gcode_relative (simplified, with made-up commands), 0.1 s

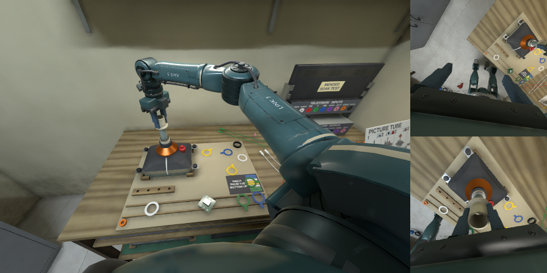R 606 -171 267, 1 0 -100, 51 -86 0, 35. L 500 181 564, 0 0 -100, 0 -100 0, 110. Base. Head -34 39. Camera 100 -49 581, 64 -44 -62, -57 -82 0

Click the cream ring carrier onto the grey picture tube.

T1 G91 G1 X-0.1 Y-0.3 Z-6.0 A0.0 B0.0 C0.0 S0.4
